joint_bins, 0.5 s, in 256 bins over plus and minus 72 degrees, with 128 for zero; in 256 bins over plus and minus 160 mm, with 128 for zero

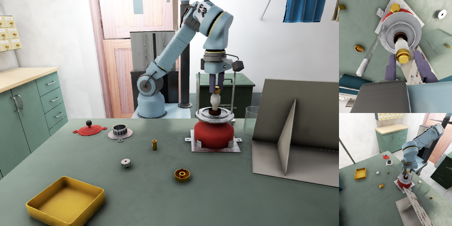R joints -73 37 -68 87 6 95 104, 492 275 200, 0 1 -100, -76 65 0, 36. Torso joints 392. Base. Camera 1184 180 405, -92 -7 -39, -6 100 -3

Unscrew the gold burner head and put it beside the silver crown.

135 121 144 126 120 123 97 60 128 128 128 128
